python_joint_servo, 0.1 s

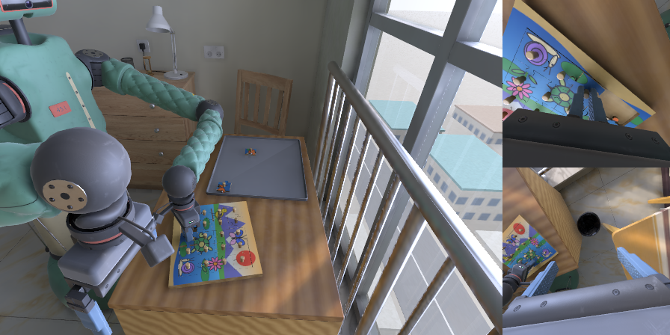R joints 107 63 -95 81 -84 101 -162, 828 -595 324, 0 0 -100, 0 -100 0, 110. L joints 75 4 -83 86 -106 94 131, 719 -253 36, 0 0 -100, -77 64 0, 10. Torso joints 560. Base. Camera 1053 -779 702, -21 80 -56, 96 26 2
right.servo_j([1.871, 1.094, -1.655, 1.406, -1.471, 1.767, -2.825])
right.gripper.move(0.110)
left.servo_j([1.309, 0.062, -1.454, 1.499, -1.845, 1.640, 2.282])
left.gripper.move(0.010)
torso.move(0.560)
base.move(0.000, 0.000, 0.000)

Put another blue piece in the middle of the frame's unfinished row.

left.servo_j([1.306, 0.063, -1.456, 1.499, -1.848, 1.637, 2.282])
left.gripper.move(0.000)
